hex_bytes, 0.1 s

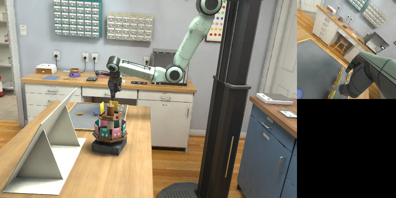R -191 495 1522, 4 100 -1, -3 1 100, 28, tips 19 23 149, 19 89 150, 8 52 89, -14 48 80. Base. Camera 601, 2 31 95, 100 -6 0

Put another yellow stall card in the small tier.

80881286180E7FD80FC19800800800800800800800800800800800800800800800
